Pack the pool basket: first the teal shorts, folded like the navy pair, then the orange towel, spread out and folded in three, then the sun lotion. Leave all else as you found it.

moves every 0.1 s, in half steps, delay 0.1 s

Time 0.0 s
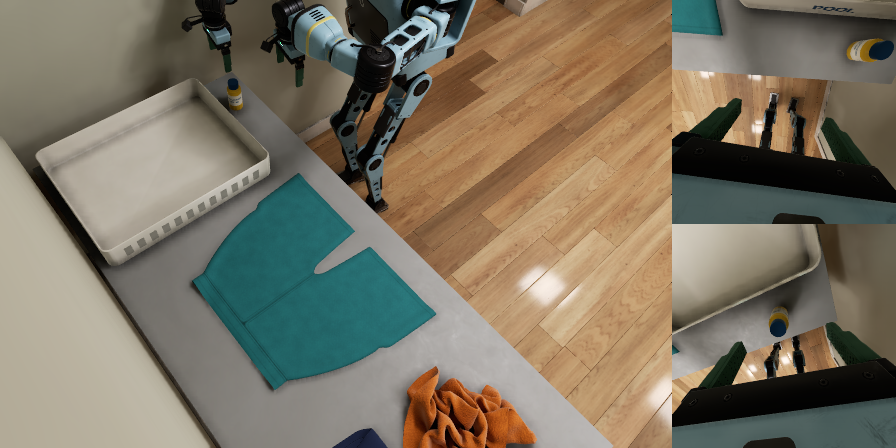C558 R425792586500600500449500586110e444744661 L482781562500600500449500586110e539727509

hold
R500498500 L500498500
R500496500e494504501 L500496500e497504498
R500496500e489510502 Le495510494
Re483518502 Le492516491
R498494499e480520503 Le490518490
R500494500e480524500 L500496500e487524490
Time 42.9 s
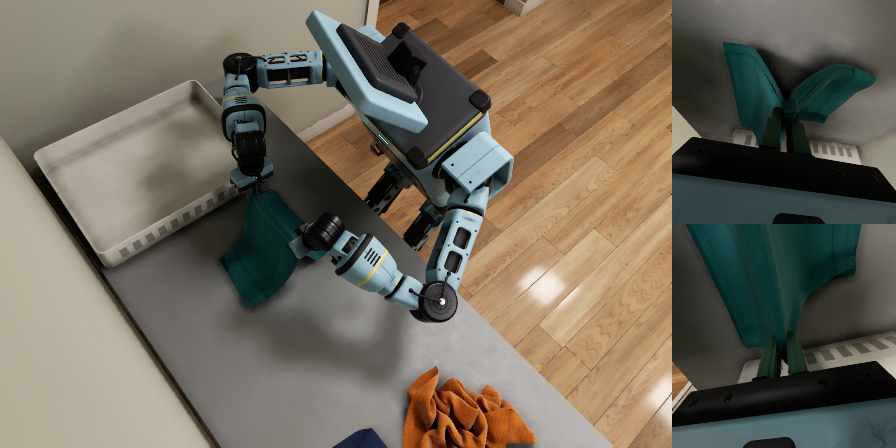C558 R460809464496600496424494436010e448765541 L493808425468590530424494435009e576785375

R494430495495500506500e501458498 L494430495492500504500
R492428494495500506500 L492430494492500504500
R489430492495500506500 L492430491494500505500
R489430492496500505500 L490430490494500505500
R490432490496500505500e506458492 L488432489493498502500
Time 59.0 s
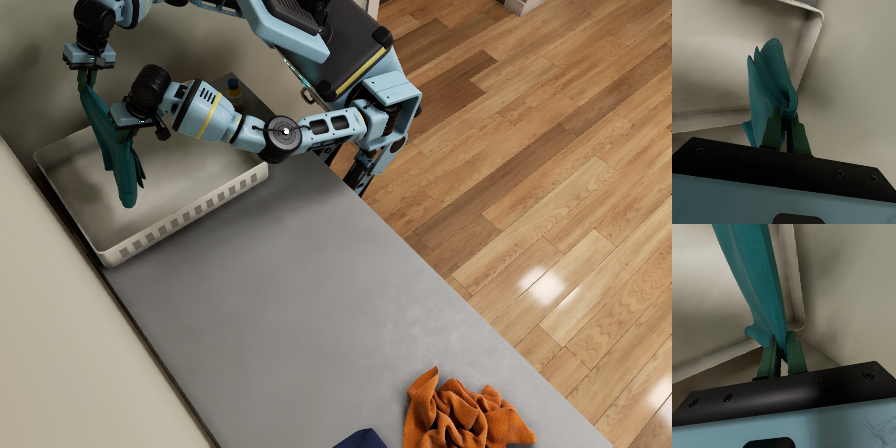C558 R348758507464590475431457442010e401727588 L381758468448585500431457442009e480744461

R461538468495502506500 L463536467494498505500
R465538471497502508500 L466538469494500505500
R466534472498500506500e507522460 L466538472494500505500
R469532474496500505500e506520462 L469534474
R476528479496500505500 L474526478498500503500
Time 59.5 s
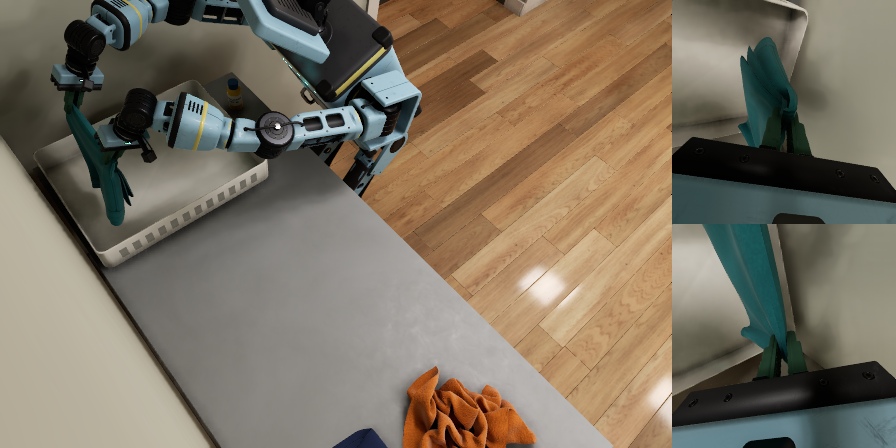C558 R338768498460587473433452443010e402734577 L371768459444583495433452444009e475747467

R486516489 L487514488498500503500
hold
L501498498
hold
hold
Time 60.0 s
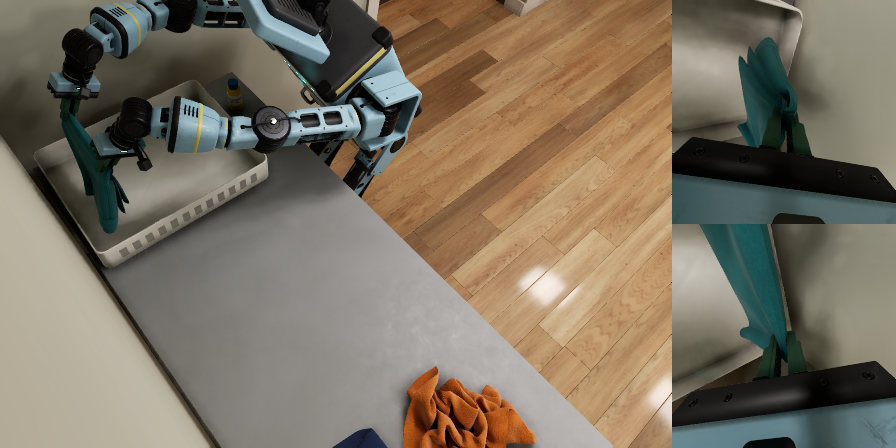C558 R335771496459586472434450444010e403737573 L368771456443582495434450444009e473747472

hold
hold
hold
hold
hold
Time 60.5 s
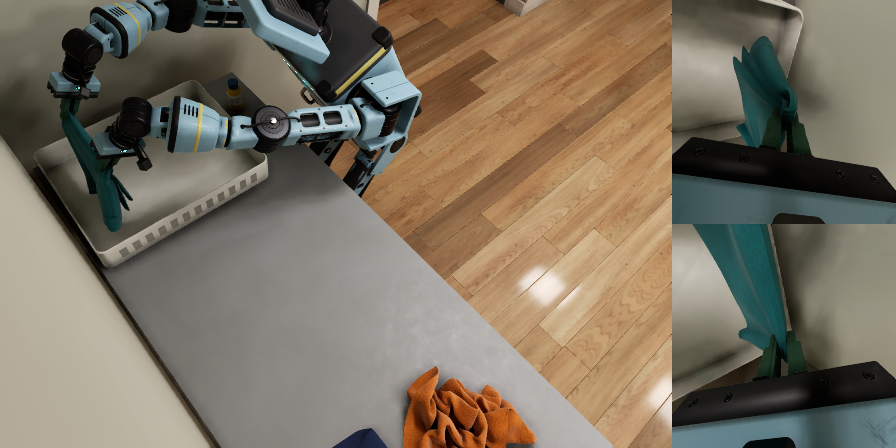C558 R335771496459586472434450444010e403737573 L368771457443582495434450444009e473747472

hold
R503514502 L503514502
R508530506502502501500 L506530505498498499500
R511540508 L510540507
R513542512 L514542511498498499500
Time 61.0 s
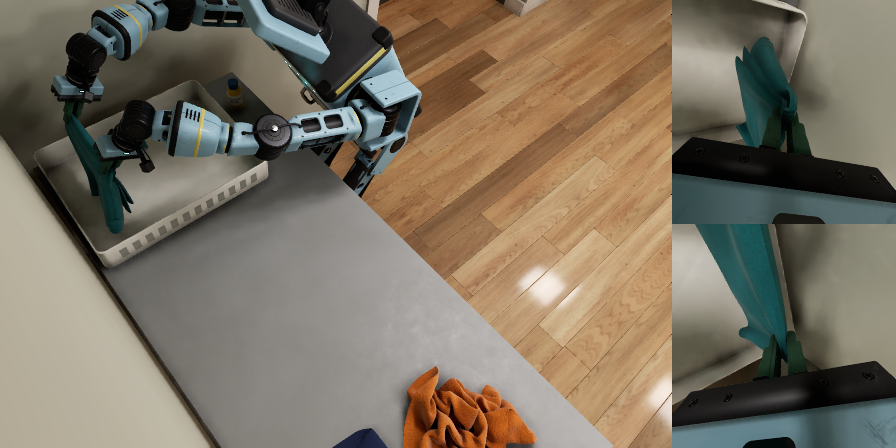C558 R336775497458586473434450444010e401738575 L369775458443582494434450444009e474750469

R518544516502500501500 L519546514
R523546520502502501500 L523546520498500499500
R527548523503502500500e490496540 L529546525500500497500
R532548527503500500500e490496540 L534546528
R537546531503500500500 L537548531500500497500
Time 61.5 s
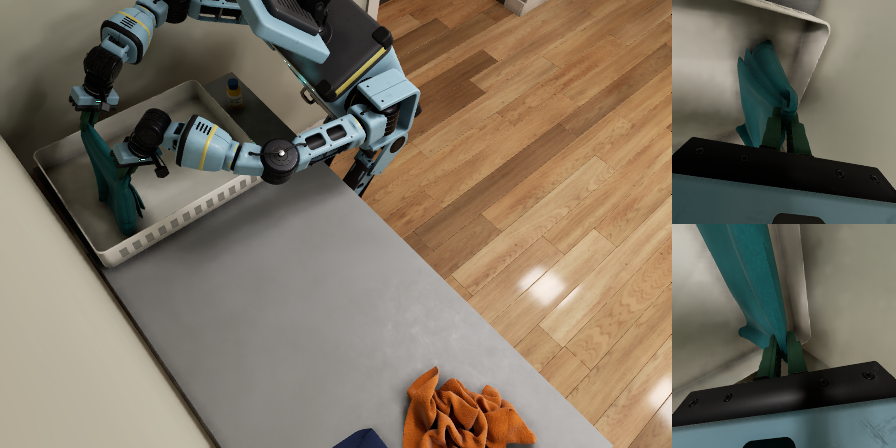C558 R342788502457587474434450444010e397739586 L375788463444583493434451444009e480760457

R539546532503502500500 L539548532
R537544531503502500500 L537544531500500497500
R537544531504502498500 L535546529501498496500
R534542531 L534542528
R531540529503500500500 L532540527501500496500
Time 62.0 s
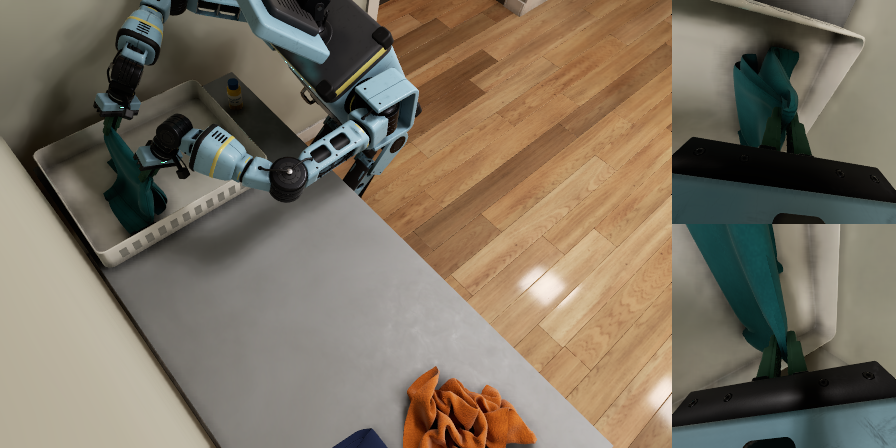C558 R352801510457587477433452444010e394740596 L385801471446584492433452443009e486769450

R531538526506500499500e498500519 L531536526
R527534523 L529534525
R526528519503502500500 L526528519501500498500
R522524517 L521524516
R512512511 L512512511500500497500
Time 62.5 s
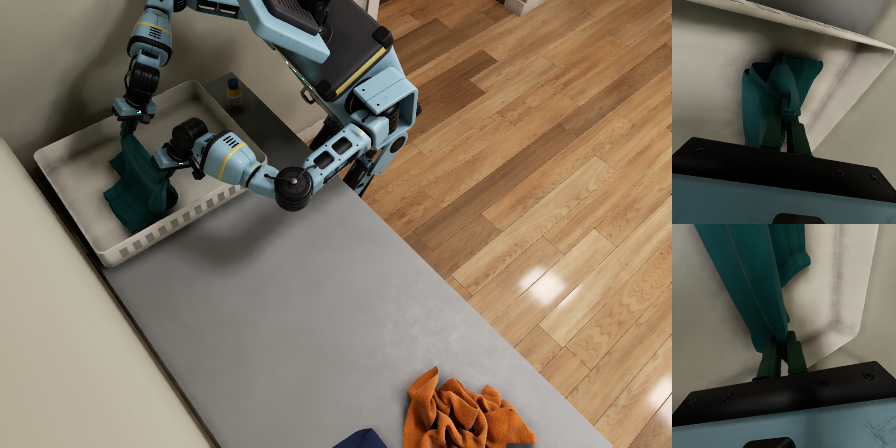C558 R360810517457588480432454443010e393742602 L393810478448585493432454443009e490774447

hold
hold
hold
hold
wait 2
R508508506505500496500 L508508506501500498500
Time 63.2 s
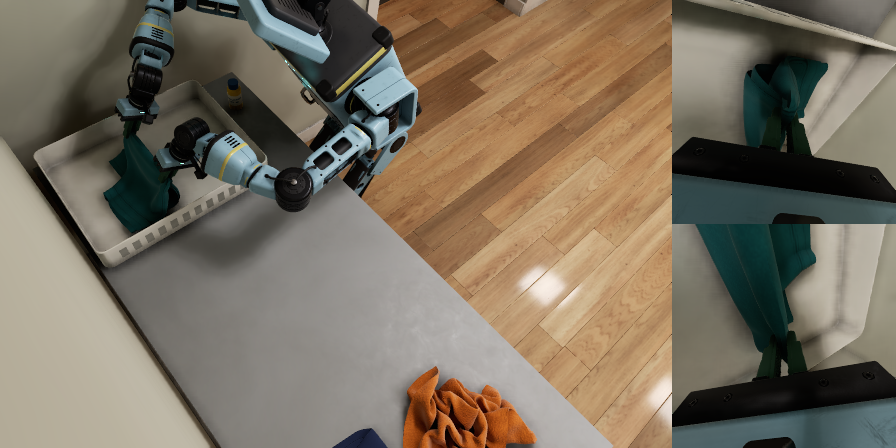C558 R361811518457588480432454443010e393742603 L394811479449586493432455443009e490775447

R516518512509500494500 L516518512502500497500
R521524518510502493500 L522524517504498495500
R524526521512502491500 L524526521505498494500
R527530523513502490500 L527528523503500492500
R531534526516502489500e500502490 L530532523503500492500
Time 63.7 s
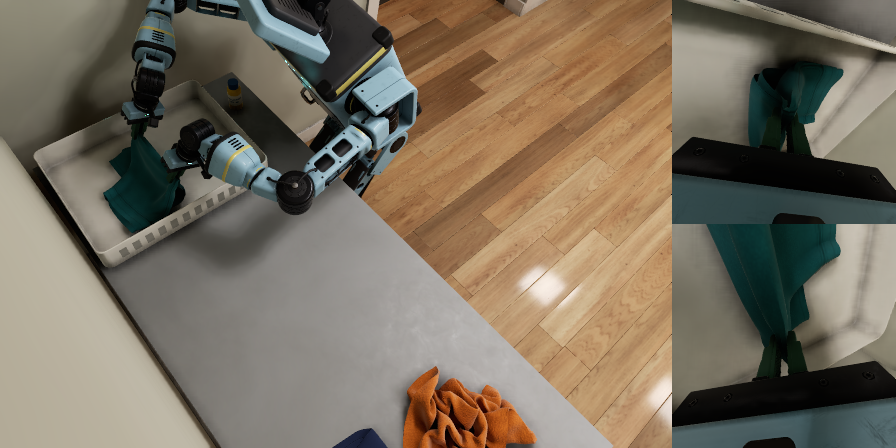C558 R365816521462592487429462440010e393743602 L398816482452587495431459441009e491778446

R532534527516502489500 L532534524506500492500
R532534527517502488500 L531536526506500492500
R532538527517502488500 L532538527504500491500
R531536526514500491500 L531534529506500489500
R531536526514500491500 L531534526506500489500
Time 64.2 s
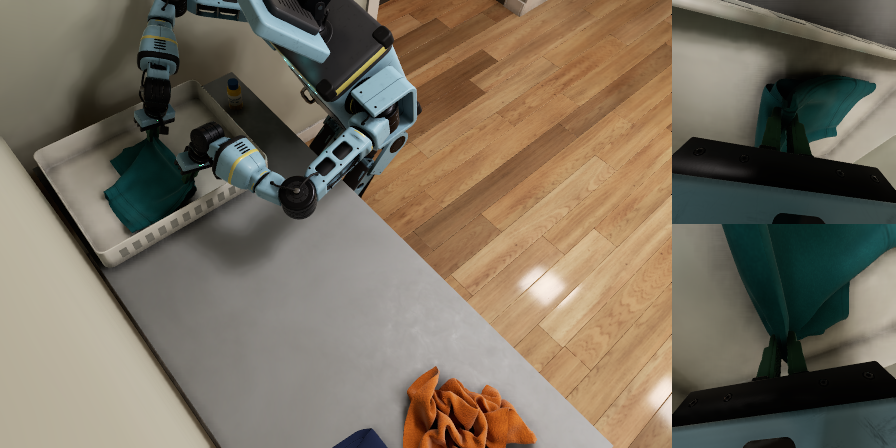C558 R374826529473596503425480437010e393745600 L407826490459591499428467439009e493783446

R529534525514500491500 L531534526507500490500
R527530523512500491500e500508493 L527532523506500492500
R524528521510502493500e499504494 L524528521506500492500e505524504
R521524518509502494500 L521524518503500492500
R518520516508500493500 L519522514502500494500
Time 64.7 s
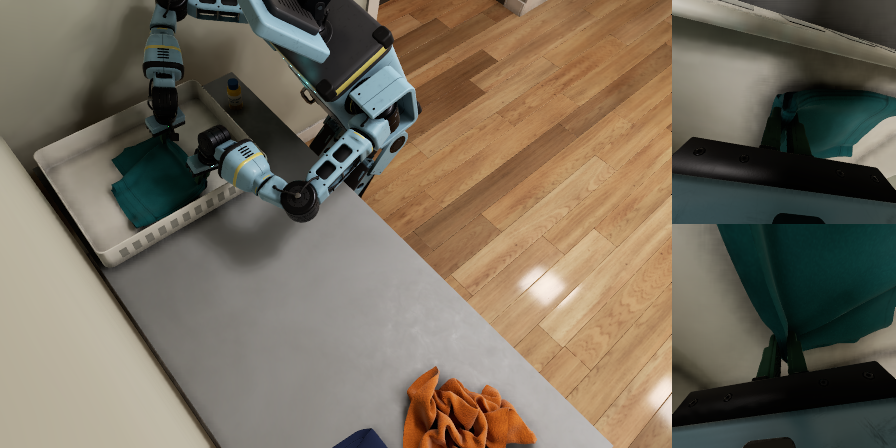C558 R382835535480597514424493436010e392748598 L415835496467594505426477437009e494788447

R510510507 L511510508502500497500
hold
L500502500
hold
hold
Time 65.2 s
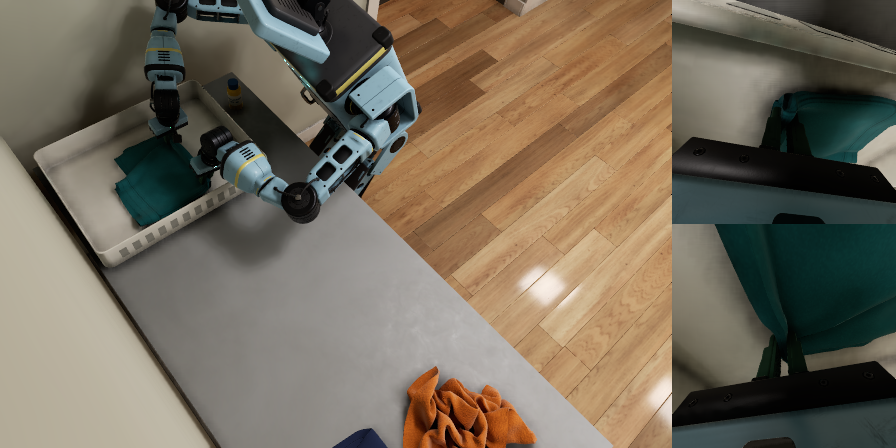C558 R383837537482597516424496435010e392750598 L417836498469595506425479437009e495790447

R505502506504500498512 L505502504501500498513
R510500510506500495526 L511500508502500497527
R514498511507500490500 L514498511505500494500
R516494512508500489517 L515494514507500490513
R520494517510500490500 L520494517508500489500
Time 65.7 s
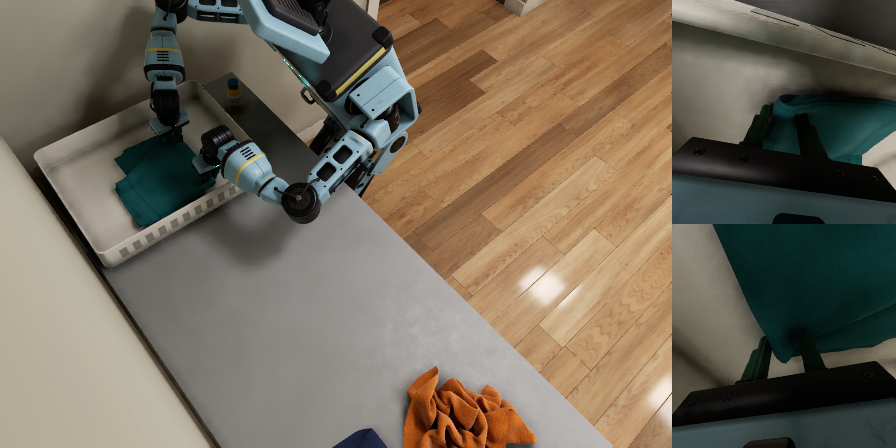C558 R386836539487597520424503435043e392750598 L419836500472596508425484436043e495791447

R523492520509500492504 L523492520508500489504
R523486520507500490500 L523486520507500490500
R521478518506500492500 L523478520508500493500
R519464514e503476512 L518464516e502498497
R514454511e505468514 L513454510501500498503e492480497
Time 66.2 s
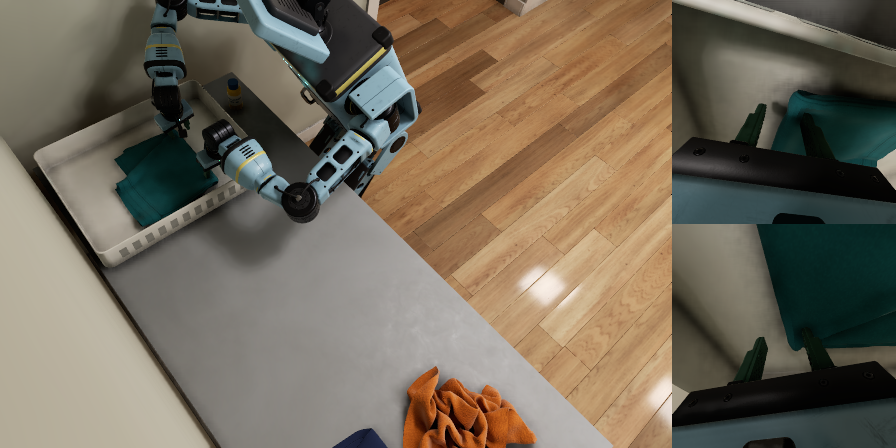C558 R392832544494596527425513436048e392749599 L425832505480597515424494436048e495790447

R507460500499506502500 L509458502498504499500
R501470488498510503503 L507470490497508498500
R499474482498512506500 L505476484497512498500
R497474480497512508500 L504474481498514499500
R498472479497514508500 L507472480498514499500
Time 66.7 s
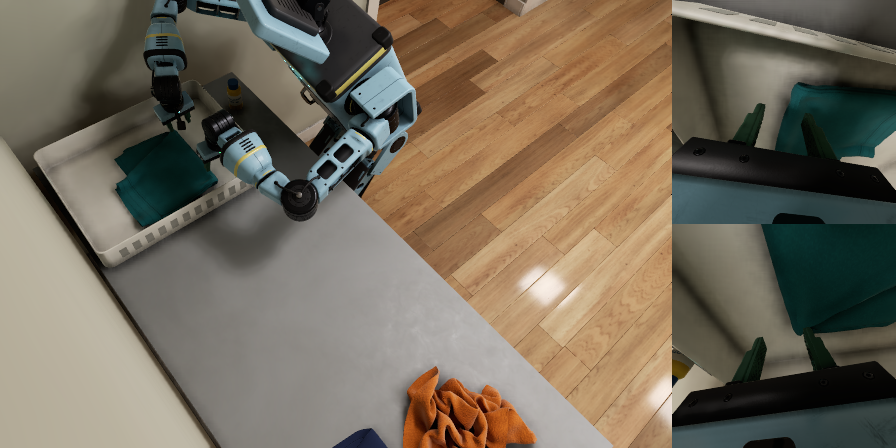C558 R393823542493596526420510441051e393743600 L427823503482597515419494441051e494785445

R498468479497516508500 L507470480497514498503
R501468478496516509500 L507468480497516498500
R501468478496516509503 L508468479497518498500
R503468477497518510500 L511468476496518499500
R504468478496518512500e510474483 L514468475496518499500
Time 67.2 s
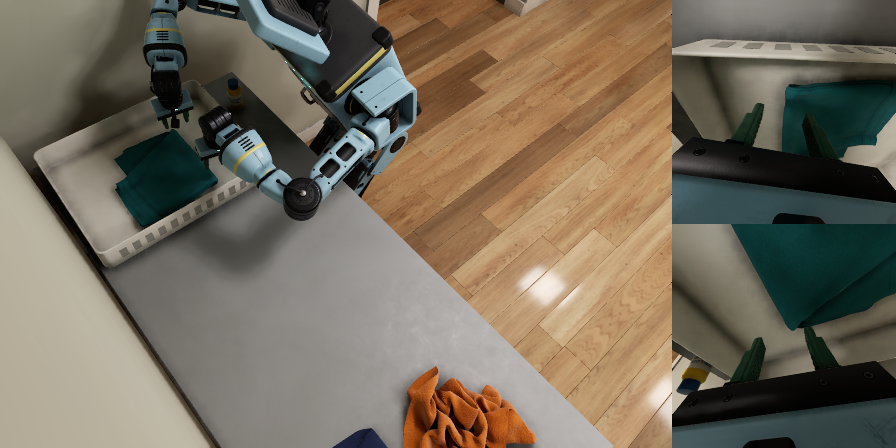C558 R393814536488596524411501454054e395739597 L429814498486598515411494454054e495780443

R507470480494520511500e511474486 L515468476497520498500
R510470483494524508503 L517470478496522499503
R512472484493528502500 L520472477496528499500
R514470481492532501500 L520470477496532499504
R516472482492534501500 L521472476494534498500
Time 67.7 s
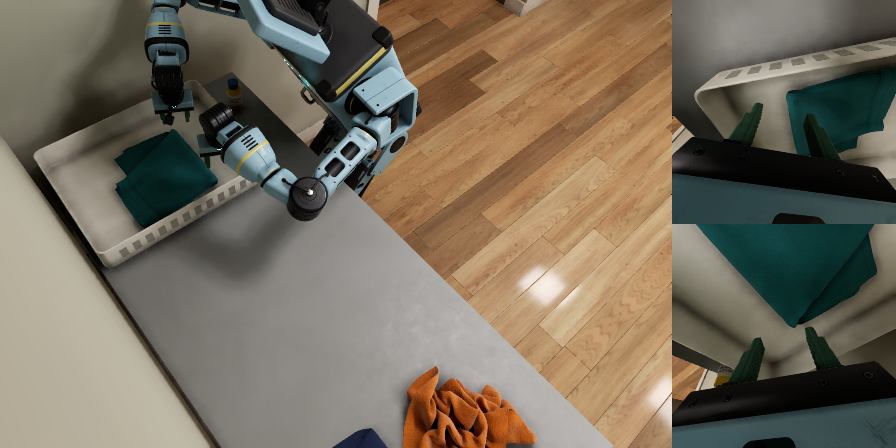C558 R396806531487597521403492476057e397733594 L434805491490599513403493476059e498774439

R516472482493534500503 L521472476494536498500e512470487
R518472483493536500500e509482494 L521472476494536501500e516466485
R518472483493536500500e509480494 L521472476494536501503e519466484
R518474483492534501500e507484498 L524472475496536499500e518470486
R516476485490534500503e507486500 L524474475496534499500e522468487
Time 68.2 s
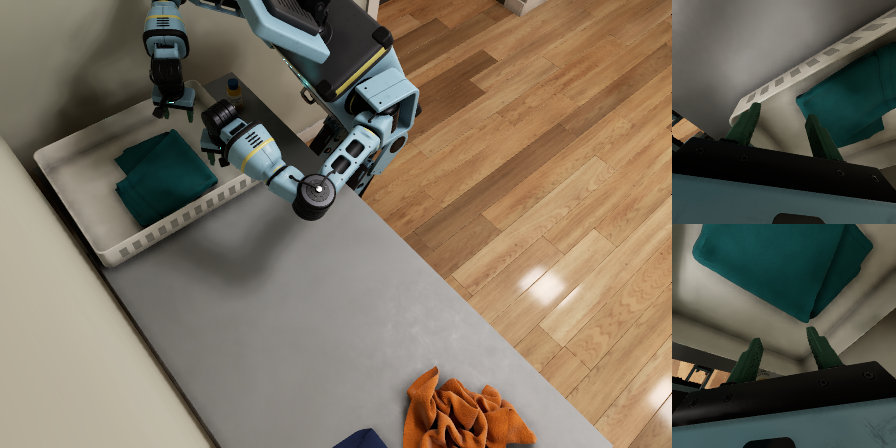C558 R400799527492598518401491506060e399729592 L439799485494599511400493506062e503767435

R518476486491534498500 L521478476496534499500e522462487
R518476486493534500500 L521476476496534499503e525460487
R520478487493534500500 L523478477496534499500e524470488
R520480487493534500503 L523480477494534501500e523476490
R518482489492532501500 L523482477494532501500e522478491
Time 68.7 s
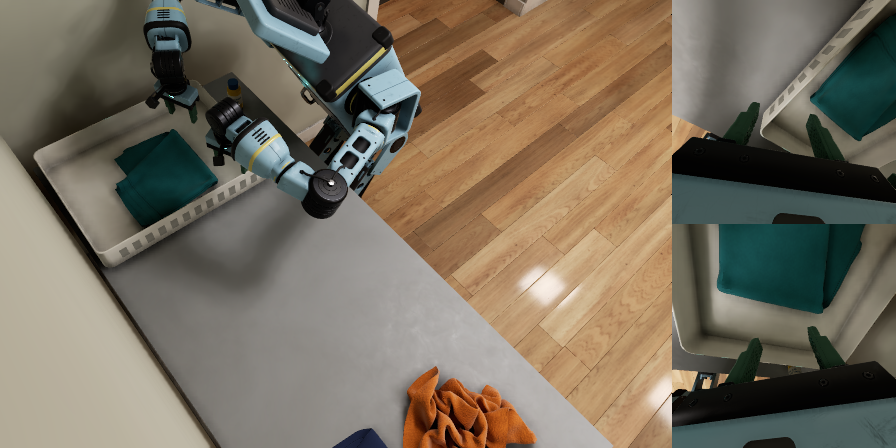C558 R405791522498599512409493542066e401725592 L446791478497600508409494542065e509757432

R519484492493530500500 L523482477494530498500e522480491
R519484492493528500500 L521484478496528499500e520480493
R519486492493528500500 L519486482496528499504e523476493
R519488494494526501500 L519488482496526499500
R518490496494524501503e499498504 L518488483497524500500
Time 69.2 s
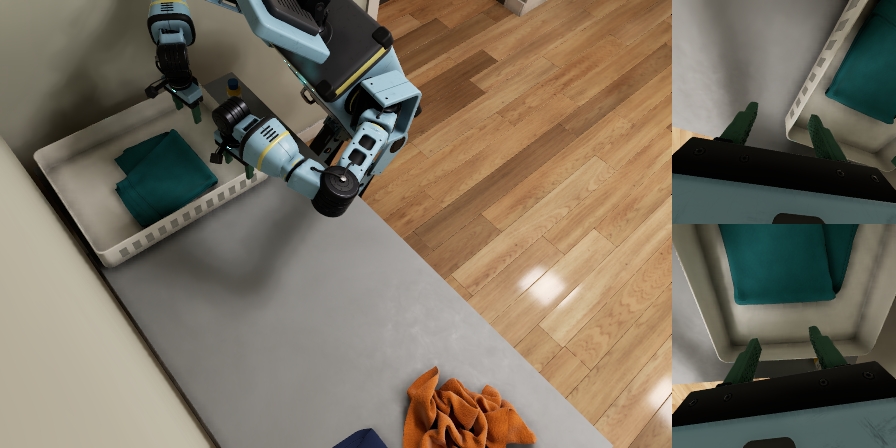C558 R411787520499600505425496566066e403721593 L452787472499600503425497566069e515751429

R516494495496522499500 L518492483497524500500e520488493
R515494496496520499500 L516492485496522499500e524478495
R517494498496520499500 L515494486496518499500e518484496
R513494500496518499500e498504506 L514496488498516499500e515494496
R506496499497510500500e496508502 L508496493500510500500
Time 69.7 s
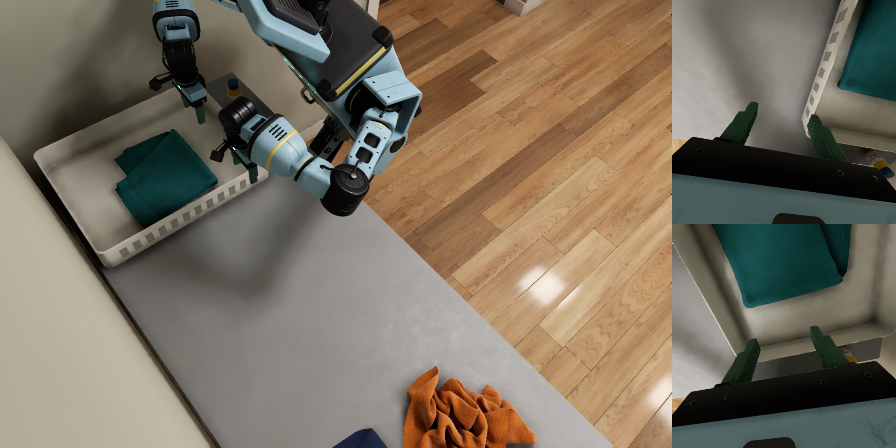C558 R415785519500600501440499580069e404719594 L457785468500600500439500580069e521748428

R503500500
L500498500
R500500500
hold
B500501500
B499503500
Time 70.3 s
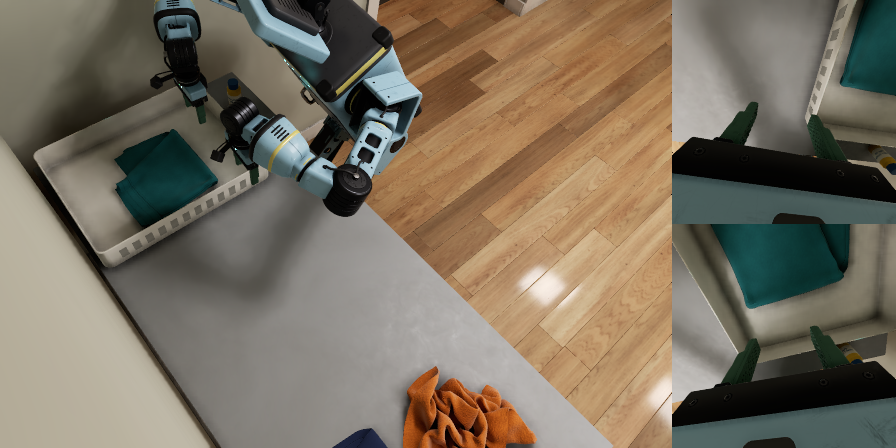C558 R416785519500600500442500581069e403720595 L457785467500600500442500581069e522747428

B499505500
B499506500
B498508501
B498510501
B498512501
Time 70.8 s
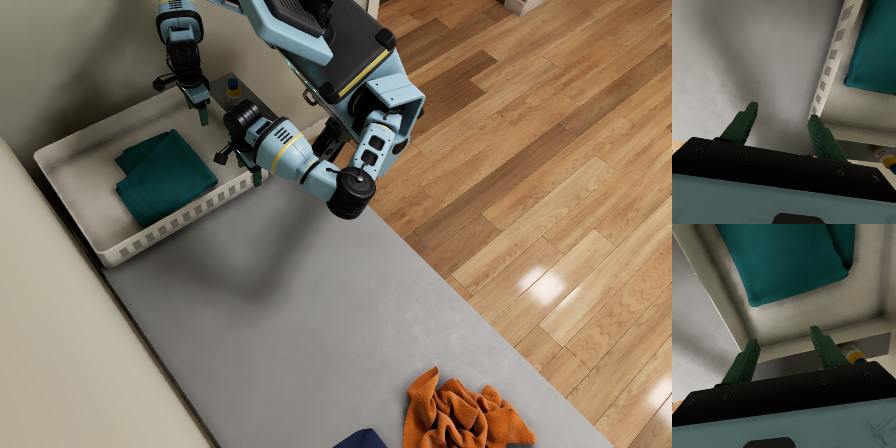C558 R418785517500600500442500581069e405720593 L459785465500600500442500581069e524747426

B497514501
B496515501
B496517501
B496518501
B496520501
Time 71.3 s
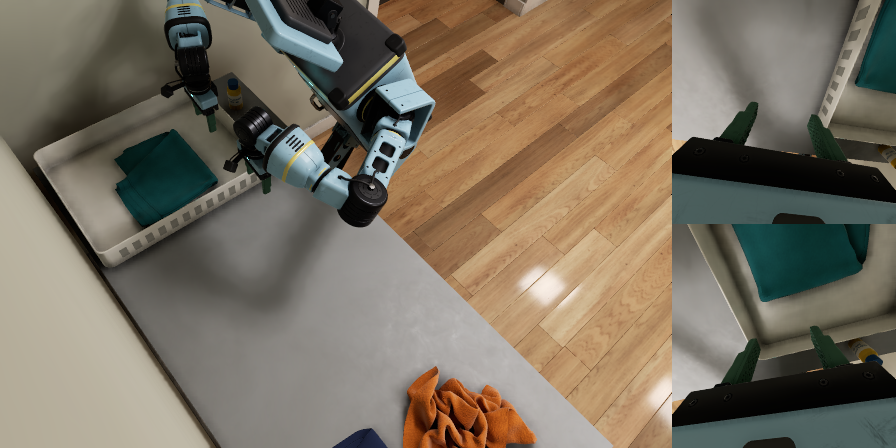C558 R425785511500600500441500581069e411720587 L467785459500600500441500581069e531747420

B496522501
B495524501
B494525501
B494526501
B494527502
